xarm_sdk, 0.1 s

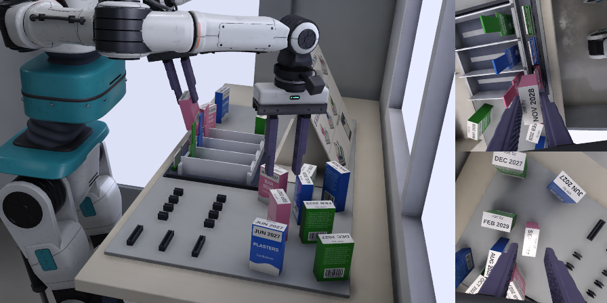R 565 -265 160, 0 0 -100, -94 -34 0, 42. L 295 96 152, 25 12 -96, -97 10 -24, 28. Base. Camera 584 -1228 632, -12 90 -42, 99 15 5
right.set_servo_cartesian([564.6, -264.9, 160.1, 179.8, -0.1, -70.0])
right.set_gripper_position(281)
left.set_servo_cartesian([295.0, 96.0, 151.9, -165.8, 8.2, -93.7])
left.set_gripper_position(185)
base.move(0.0, 0.0, 0.0)

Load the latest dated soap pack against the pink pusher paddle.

right.set_servo_cartesian([564.4, -264.9, 160.2, 179.8, -0.1, -70.0])
left.set_servo_cartesian([295.1, 95.5, 140.2, -165.9, 7.7, -93.5])
left.set_gripper_position(172)
base.move(-0.1, 0.0, 0.0)
